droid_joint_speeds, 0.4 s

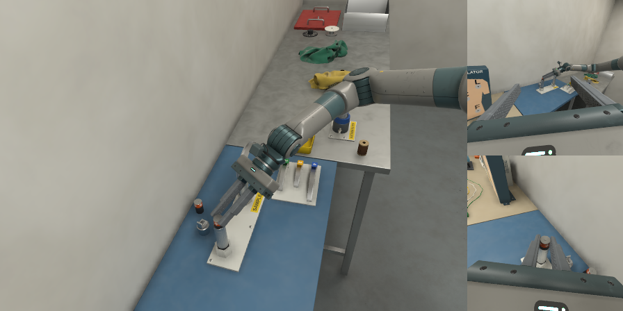R joints 53 52 -67 108 -129 33 18, 709 -166 158, 64 56 -53, 66 -75 0, 24. L joints -9 34 51 130 -60 80 -19, 395 353 368, 53 -84 -7, -80 -53 29, 128. Torso joints 760. Base. Camera 553 353 835, 14 -74 -66, -99 -11 -9

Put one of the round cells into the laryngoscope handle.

[-0.03, -0.01, 0.00, -0.01, -0.02, -0.02, 0.00, 1.00, 0.00, 0.00, 0.00, 0.00, 0.00, 0.00, 0.00, 0.00, 0.000, 0.000, 0.000, 0.000]
